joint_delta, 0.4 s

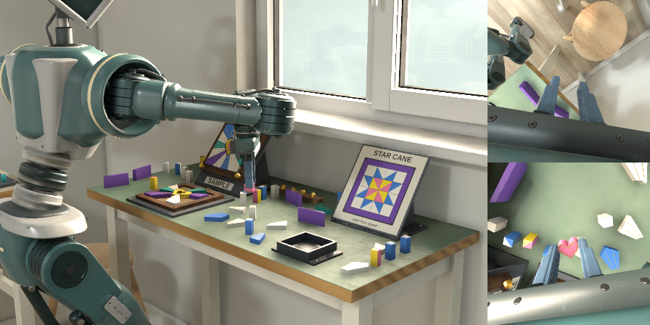R joints 80 51 -89 114 -101 88 -66, 417 -209 81, 3 -4 -100, -77 -63 0, 29. L joints 88 99 -84 130 -87 92 -21, 290 398 155, 0 -1 -100, 80 60 -1, 28. Torso joints 352. Base. Camera -764 -1481 572, 65 72 -25, 74 -68 -2

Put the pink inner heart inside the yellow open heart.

R501341480551458521449496 B500500500
